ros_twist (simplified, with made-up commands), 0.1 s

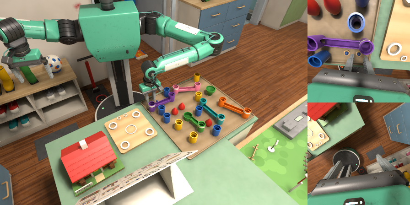R 451 -352 1071, 0 0 -100, 0 -100 0, 110. L 442 149 811, 0 0 -100, 25 -97 0, 30. Base. Camera 1192 1 1561, -68 15 -71, 23 97 -1

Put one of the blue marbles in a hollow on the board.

right_twist: {linear: {x: 0.000, y: 0.000, z: 0.000}, angular: {x: 0.00, y: 0.00, z: 0.00}}
right_gripper: {position: 0.110}
left_twist: {linear: {x: 0.002, y: -0.003, z: -0.024}, angular: {x: 0.01, y: 0.03, z: 0.00}}
left_gripper: {position: 0.030}
cmd_vel: {linear: {x: 0.000, y: 0.000}, angular: {z: 0.00}}
